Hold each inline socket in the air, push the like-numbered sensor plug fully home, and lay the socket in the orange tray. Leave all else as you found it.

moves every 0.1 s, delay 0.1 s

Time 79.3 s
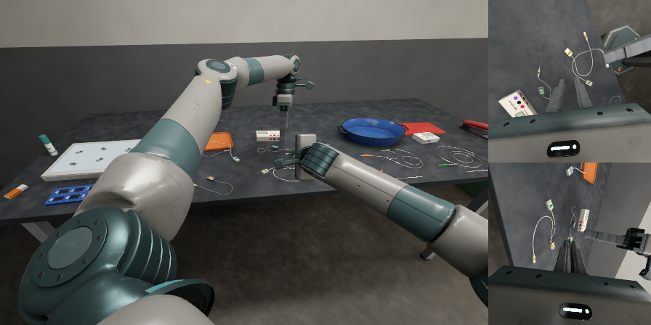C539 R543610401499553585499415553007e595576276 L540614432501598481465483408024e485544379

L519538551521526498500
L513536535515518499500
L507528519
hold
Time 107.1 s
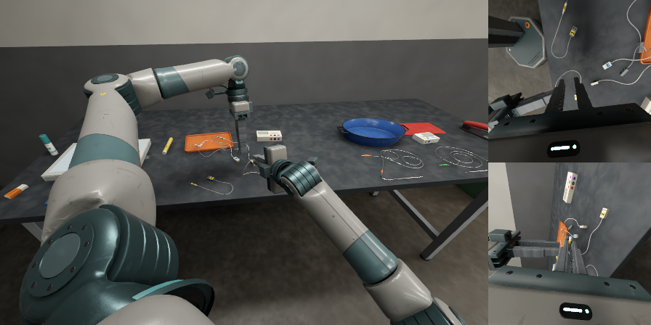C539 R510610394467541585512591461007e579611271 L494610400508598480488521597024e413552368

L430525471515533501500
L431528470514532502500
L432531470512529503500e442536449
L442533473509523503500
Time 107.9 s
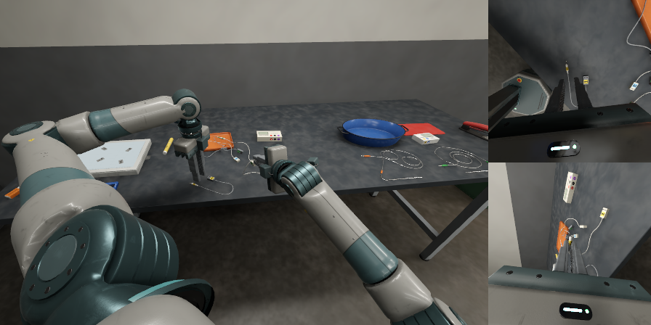C539 R511610394467541585512591461007e579611271 L460628387501600500538500592024e385568345

hold
hold
hold
L500499499
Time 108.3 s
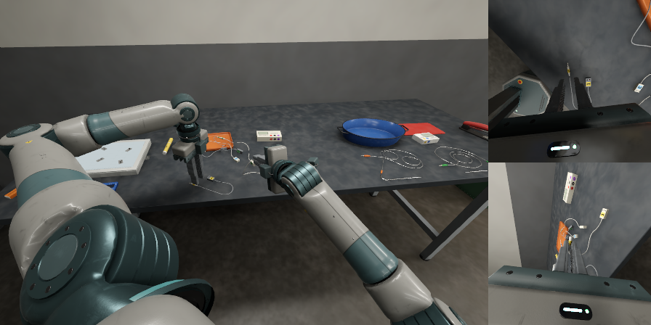C539 R511610394467541585512591461007e579611271 L459629386500600500538500592024e385568345

L497501500
L492505502
L488511504
L487516504
L489518504
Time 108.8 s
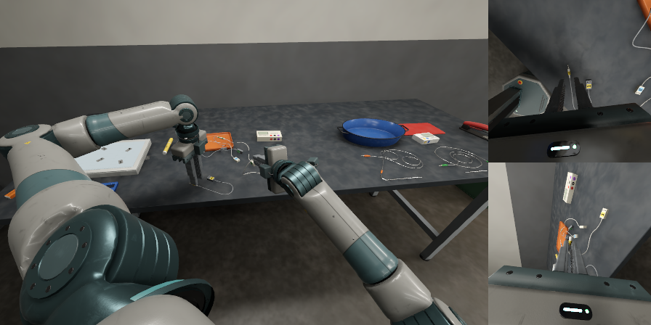C539 R511610394467541585512591461007e579611271 L457631387500600500538500592024e384568343

L494516502
L497512500
L499508499
L499504499
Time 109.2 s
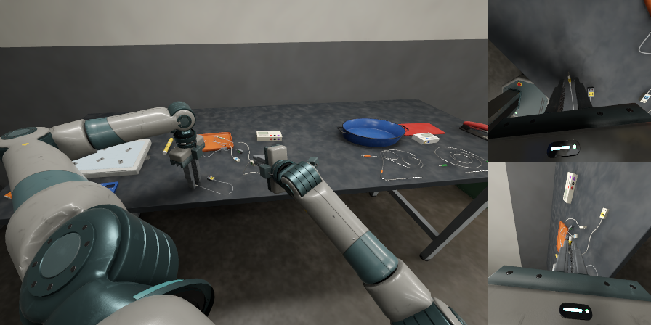C539 R511610394467541585512591461007e579611271 L455636388500600500538500592024e383568342

L500503499
hold
hold
L500500499501500500476
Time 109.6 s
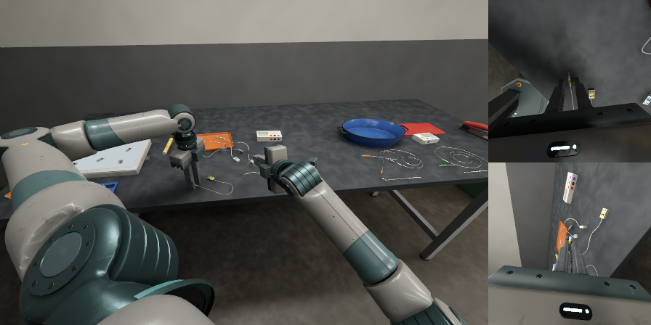C539 R511610394467541585512591461007e579611271 L455637388500600500538500592024e383568343

hold
hold
hold
L501493499
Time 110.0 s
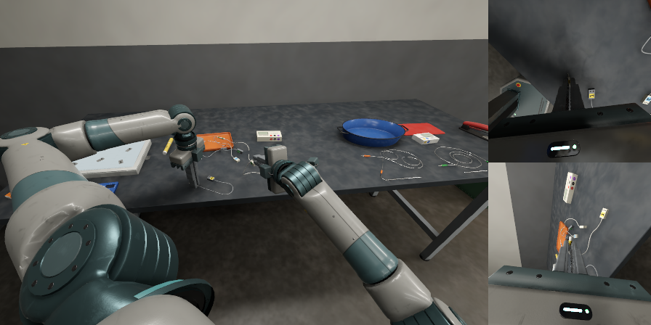C539 R511610394467541585512591461007e579611271 L455637388500600501538499592005e383568343

L502481500
L513467504499498500500
L531457511498495500500
L550456518495489499500
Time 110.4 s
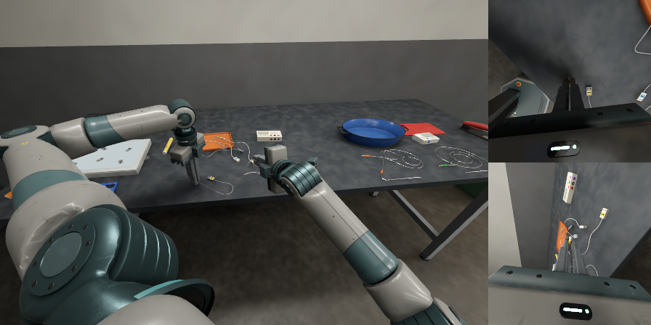C539 R511610394467541585512591461007e579611271 L458630390501600500537500593005e385567345

L564462524493484499500
L572469527491479498500
L576475527490476498500
L578478526489473498500e571466545
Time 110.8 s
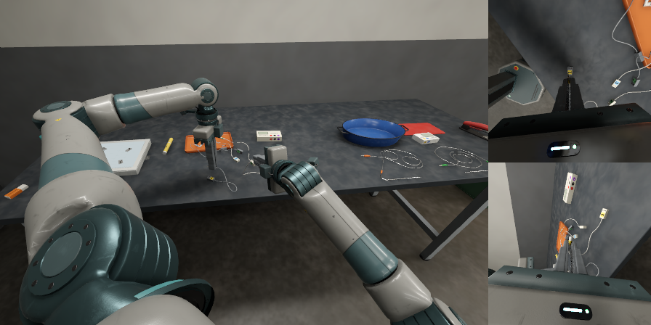C539 R511611394467541585512591461007e579611271 L478620398502600491518508598005e402557361

L579481525489472499500e576468542
L580481525489472500500e578469536
L580482523489472501500
L580484515489474501500
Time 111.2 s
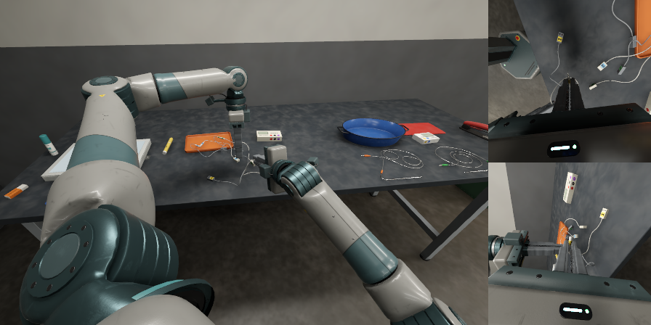C539 R511610394467541585512591461007e579611271 L502614406507598480489521597005e426547373

L579486502490477501500
L567489485492482501500
L546494469495488501500
L524497466497493500500
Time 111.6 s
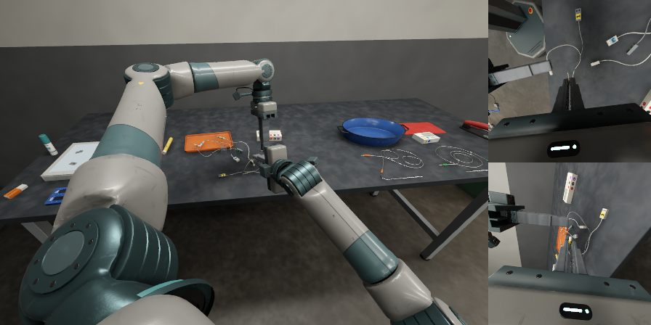C539 R510610394467541585512591461007e578611270 L523611404510596472468529590005e444543378

L509499474
L502499485
Le501498500
hold
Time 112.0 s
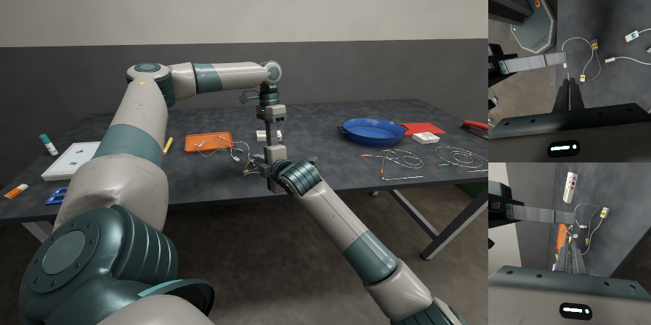C539 R510610394467541585512591461007e579611271 L526611399511595471466531589005e443544378

hold
hold
hold
hold
L500498499
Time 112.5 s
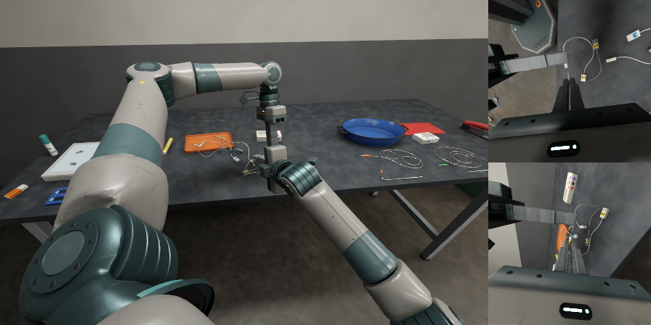C539 R510610394467541585512591461007e579611271 L526611398511595471466531589005e443543378

hold
hold
L500498499
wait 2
L497498497500500501500
L494497496500499502500
L493497495
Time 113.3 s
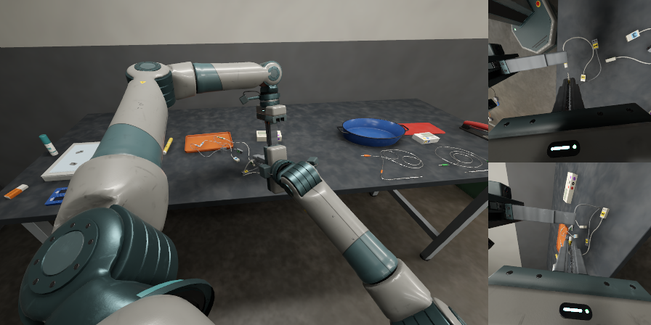C539 R510610394467541585512591461007e578611271 L526611398511595471466531589005e443543378

L492498495
L493499495500500501500
L493499496
L492499496499500501500
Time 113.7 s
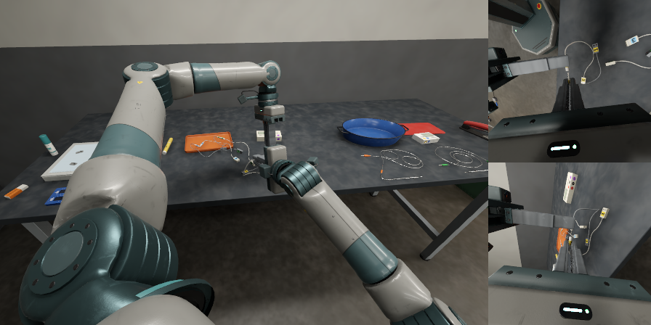C539 R510610394467541585512591461007e579611271 L523611397509595471465530588005e441543378

L492499496
hold
L495499497500500501500
hold
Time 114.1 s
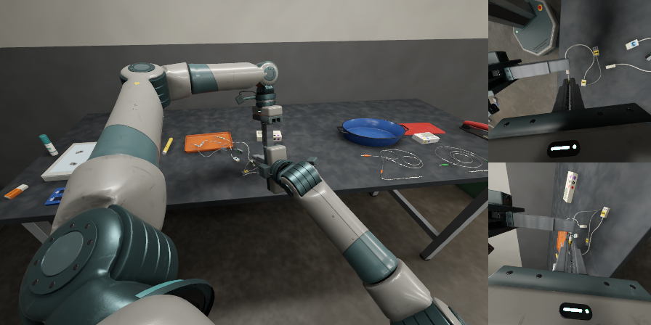C539 R510610394467541585512591461007e578611271 L522611397509595470464531588005e439544377

hold
hold
L495499497500500502500
L492499496
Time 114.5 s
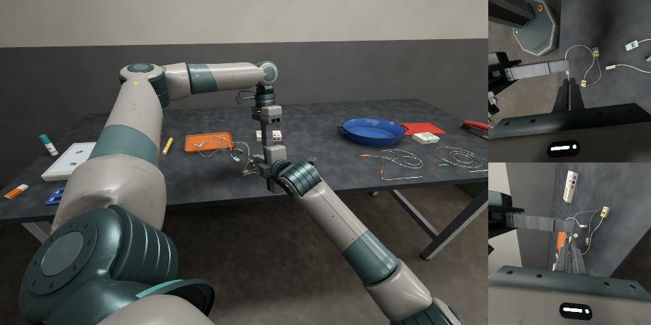C539 R510610394467541585512591461007e578611271 L521611397509595471464531588005e439544377

L489499495499500503500
L488499495
L487500494499500503500
L487500494499500503500
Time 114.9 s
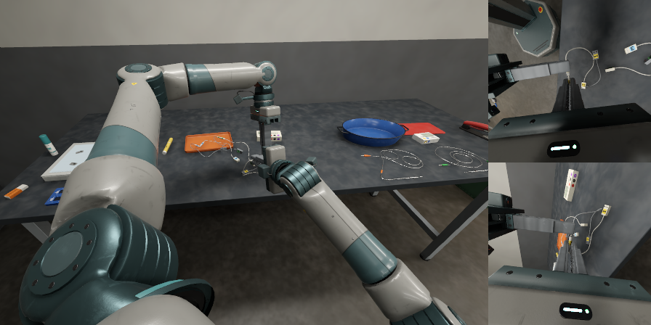C539 R509610394465540585512591461007e578611271 L519610396508595471463530588005e438544377

hold
L490500495
hold
L494500497
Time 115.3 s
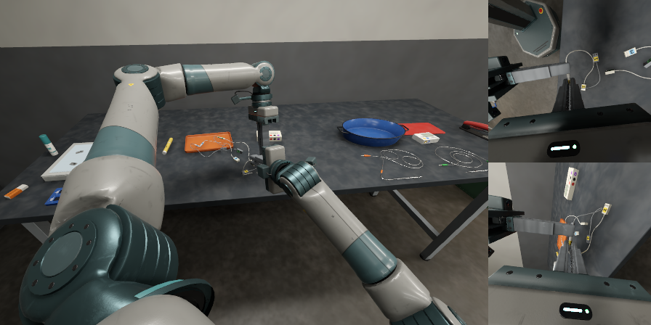C539 R508610393465540584512591461007e578611271 L518610395508595471463530588005e436544377

L499500498499501501500
L504499500500501500500
L509499501500501499500
L511498501501501498500
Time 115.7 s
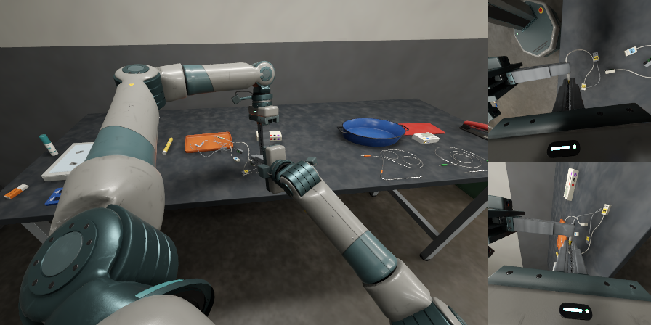C539 R509610394466541585512591461007e579611271 L519610396509595471464530588005e437544377

L509498501
hold
hold
hold
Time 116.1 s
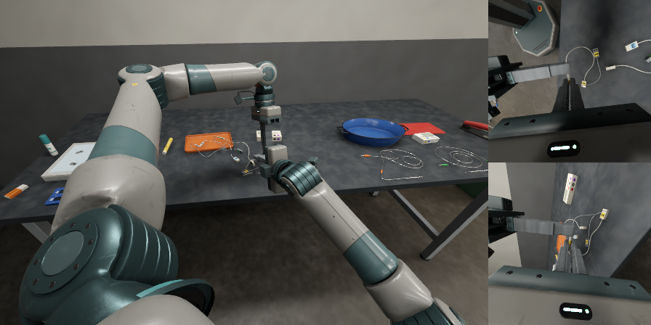C539 R511610394468541586512591461007e579611270 L521611396509595471465531588005e438544377

R500499498500500500500
hold
hold
R499499498
hold
R500499498
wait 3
R499499498500500500517
hold
hold
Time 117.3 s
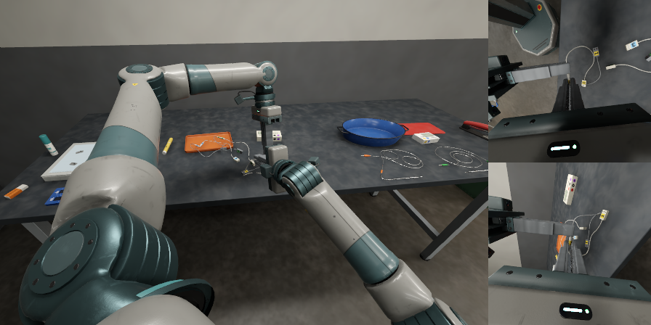C539 R511610394468541586512591461007e579611270 L521610396510595471465531588005e438544377

hold
R500498499
hold
R500498498
R501496491
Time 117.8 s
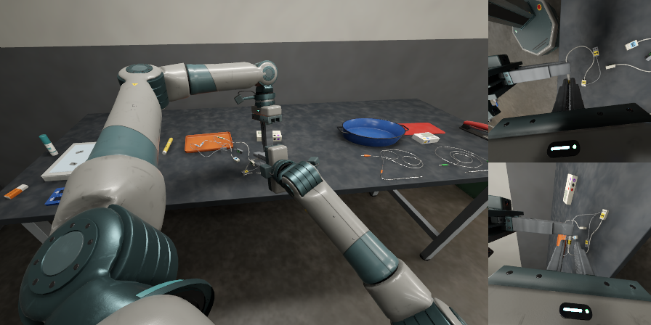C539 R511610394468541585512591461024e579611270 L521610396510595471465530589005e439544377

R501492485500500501506 L499499500
R504488483 L493499508
R505484486500500500510 L485500520
R506476493500499500500e513483505 L471502535502500500500
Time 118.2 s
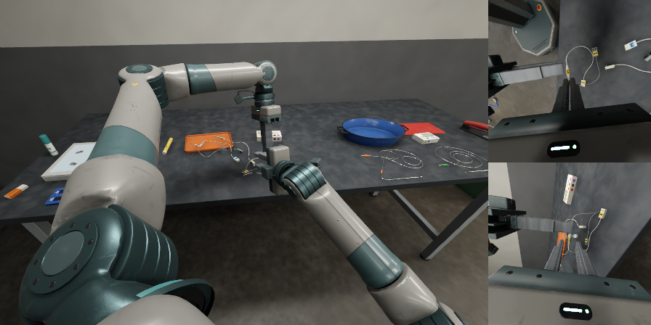C539 R512608390468541586512591461040e581612269 L520610399510595471465530589005e438545377

R508470498500499500510e520468509 L458504548504500501500
R510470490e525470505 L448506555507500502500
R512476477500500500510e527482496 L443506558509500503500
R512485464e525498488 L442507559511501504500
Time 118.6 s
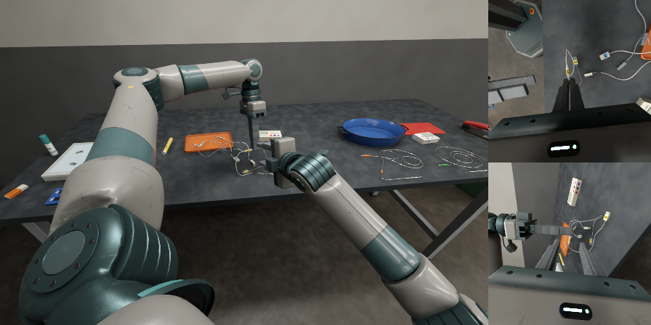C539 R515600388467541585512591461060e588604270 L506612414509597475465526590005e434546376

R512491458e524507483 L441507559512501504500
R511496455e523511480 L440508559513501504500
R510499456 L440509560513500504500
R508500463 L440511560513500504500
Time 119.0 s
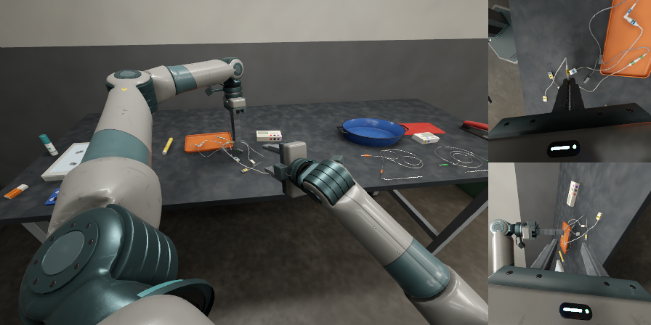C539 R519598375468541585512591461060e595607264 L489615433506599487465514593005e430547375

R505500472 L441514559512500504500
R504500483 L444522556510500504500e510507503
R501500490 L450529550509500503500
L463533536
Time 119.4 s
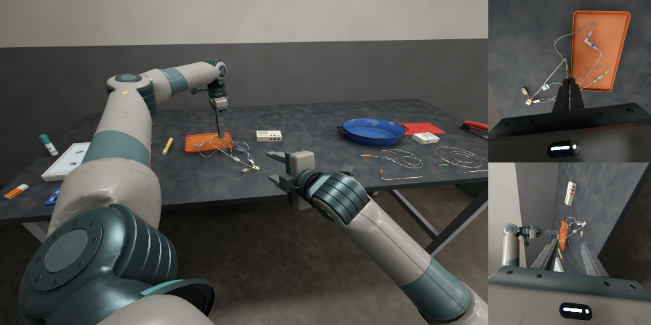C539 R520598369467541585512591461060e598609261 L472621450502600497464504593005e432549376

R500499497 L478530521
L490520508
L497510502
L499503499501500501500
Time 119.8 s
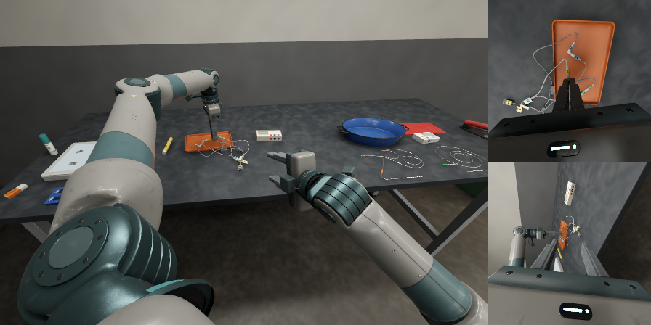C539 R520598368467541585512591461060e598609260 L466629456501600500464500593005e433552376

hold
hold
hold
hold
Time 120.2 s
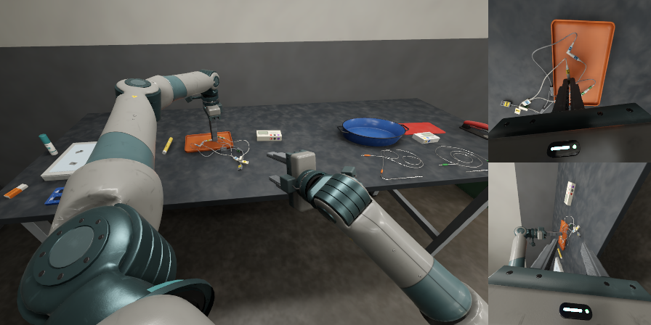C539 R520598368467541585512591461060e598609261 L466629456501600501464500593005e433552377

hold
hold
hold
hold
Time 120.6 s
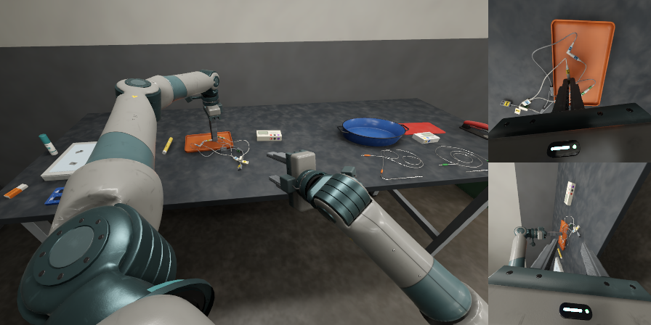C539 R520598368467541585512591461060e598609261 L466629456501600500464500593005e433552377

hold
hold
hold
hold
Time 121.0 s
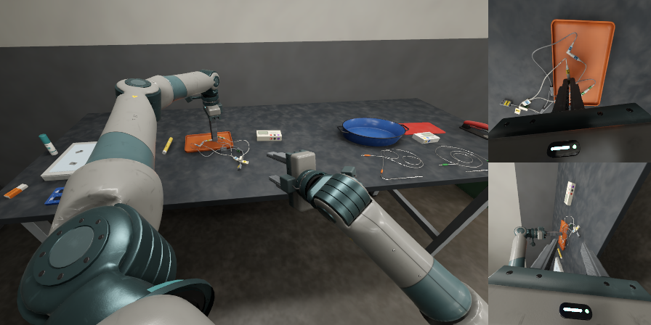C539 R520598368467541585512591461060e598609261 L466629456501600500464500593005e433552377

hold
hold
hold
hold
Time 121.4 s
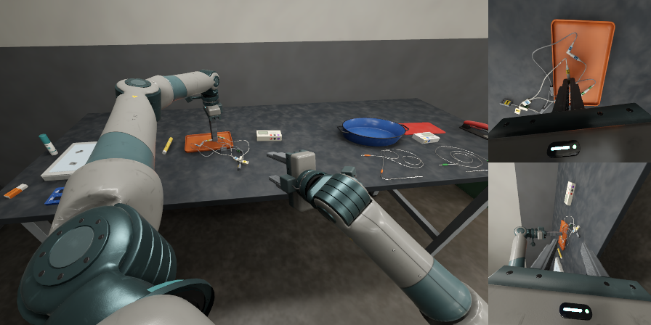C539 R520598368467541585512591461060e598609261 L466629456501600500464500593005e433552377

hold
hold
hold
hold
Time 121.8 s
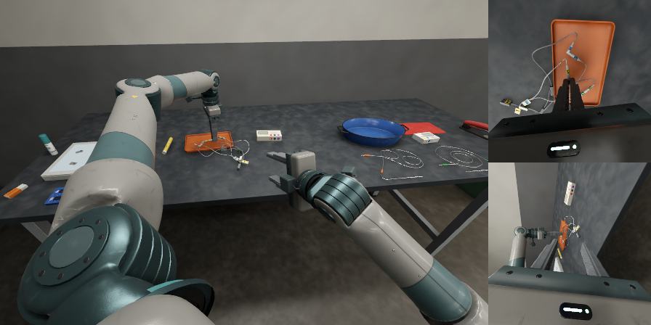C539 R520598368467541585512591461060e598609261 L466629456501600500464500593005e433552377

hold
hold
hold
hold
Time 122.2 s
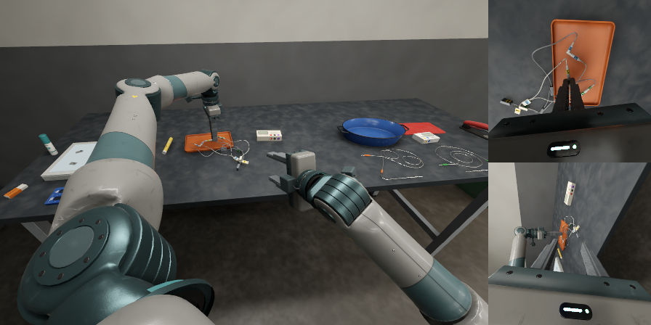C539 R520598368467541585512591461060e598609261 L466629456501600500464500593005e433552377

hold
L499502497
L498507497
L498512497
L498514497499500500500
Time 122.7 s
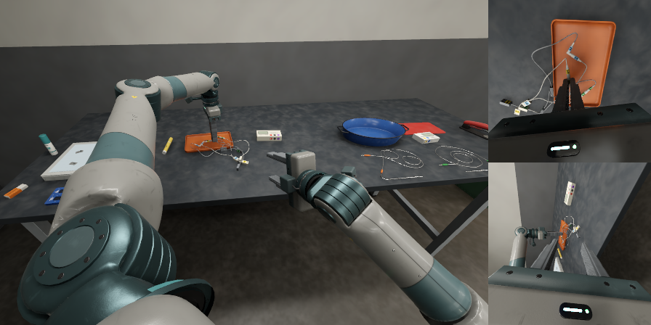C539 R520598368467541585512591461060e598609261 L466631456501600501464500593005e433553377

L499513497
L500510498500500500512
hold
hold
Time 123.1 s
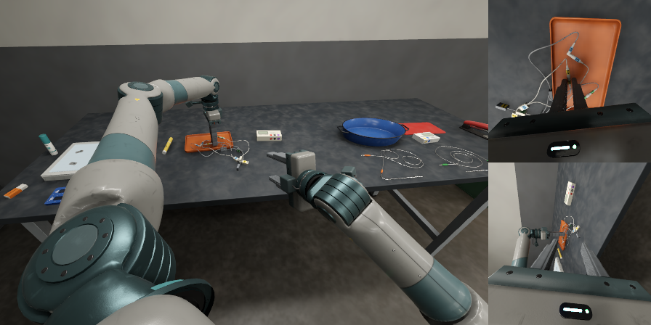C539 R520598368467541585512591461060e598609261 L465635456500600500464500593017e433555377

hold
L500496498
L500485497
L500469495500500500530
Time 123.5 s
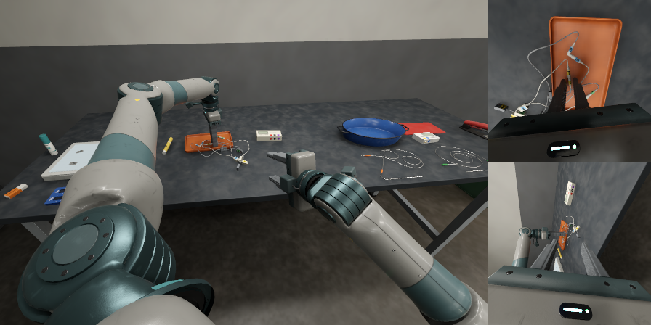C539 R520598368467541585512591461060e598609261 L465635456500600500464500593017e433554377

L500447487e489480496
L500433479500500500540
L499436476500500500514
L499449478
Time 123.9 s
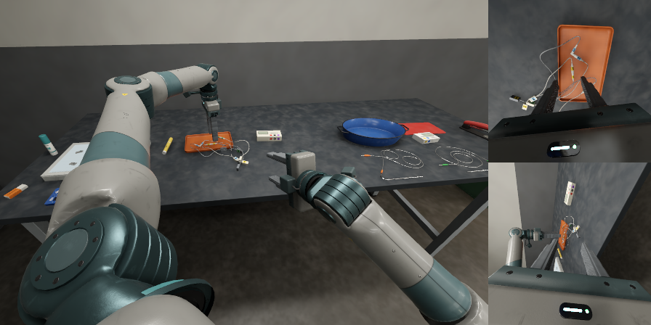C539 R520598368467541585512591461060e598610260 L466618451501600501464500593060e427549374

R500499499 L498469485
hold
hold
hold
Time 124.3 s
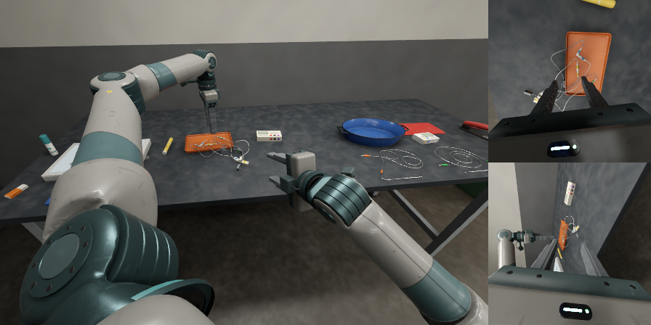C539 R520598369467541585512591461060e598610260 L465611448501600500465500593060e424547373

L500498498
hold
hold
hold
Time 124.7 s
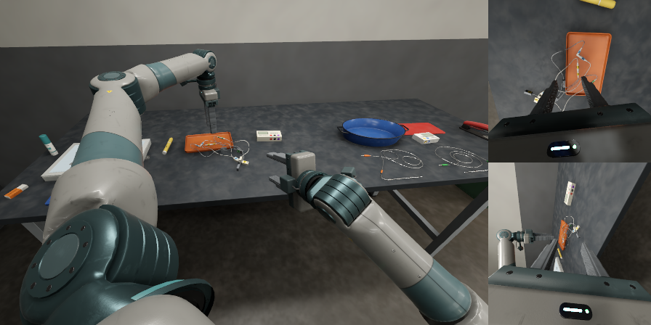C539 R520598368467541585512591461060e598610261 L465611448501600500465500593060e424547373

hold
hold
hold
hold
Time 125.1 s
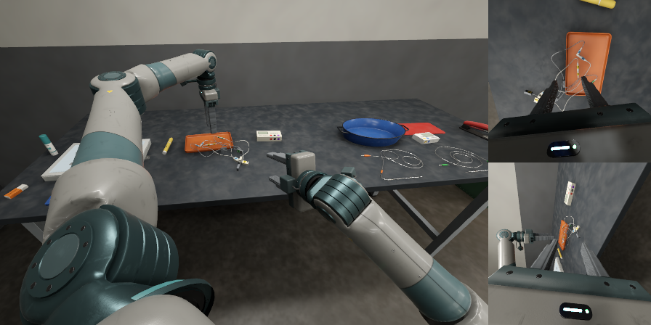C539 R520598369467541585512591461060e598610260 L465611448501600500465500593060e424547373

hold
hold
hold
hold
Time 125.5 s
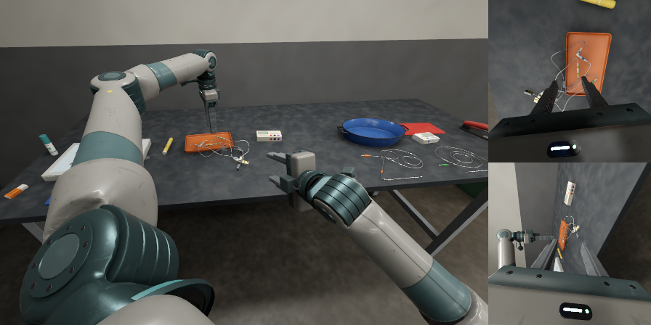C539 R520598368467541585512591461060e598610260 L465611448501600500465500593060e424547373

hold
hold
hold
hold
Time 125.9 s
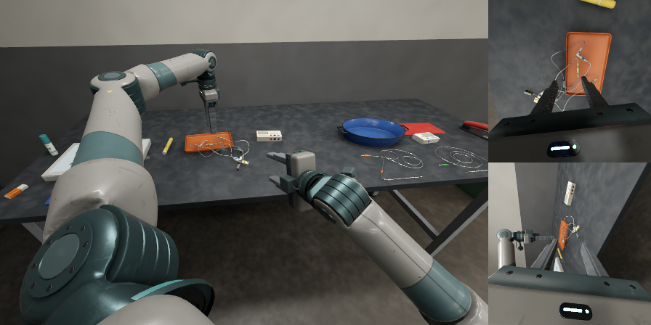C539 R520598368467541585512591461060e598610260 L465611448501600500465500593060e424547373

hold
hold
hold
hold
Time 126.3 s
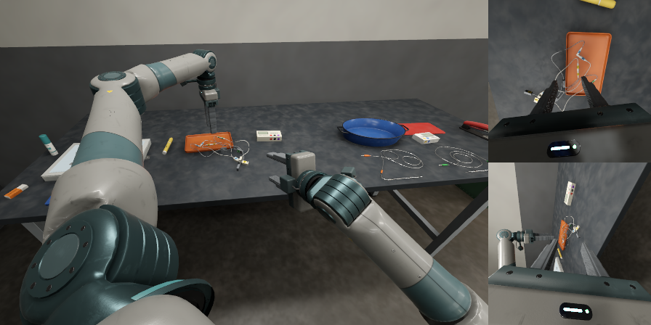C539 R520598368467541585512591461060e598610260 L465611448501600500465500593060e424547373

hold
hold
hold
hold
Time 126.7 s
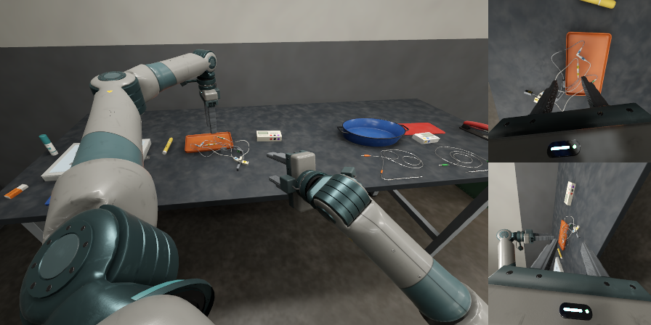C539 R520598368467541585512591461060e598610260 L465611448501600500465500593060e424547373

hold
hold
hold
hold
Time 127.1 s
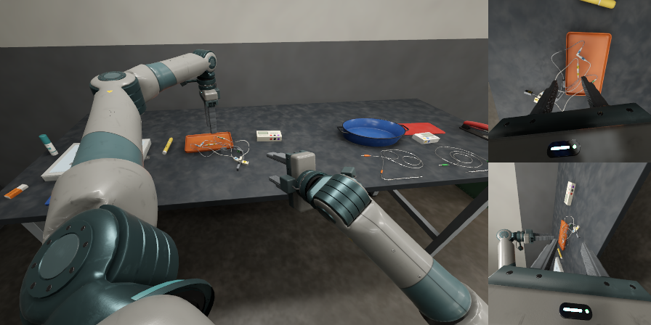C539 R520598368467541585512591461060e598610260 L465611448501600500464500593060e424547373

hold
hold
hold
hold
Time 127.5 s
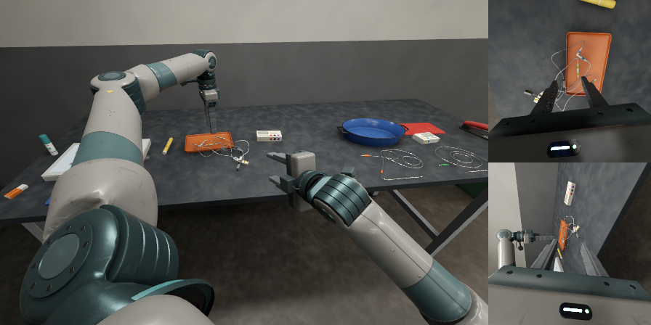C539 R520598368467541585512591461060e598610260 L465611448501600500465500593060e424547373

done
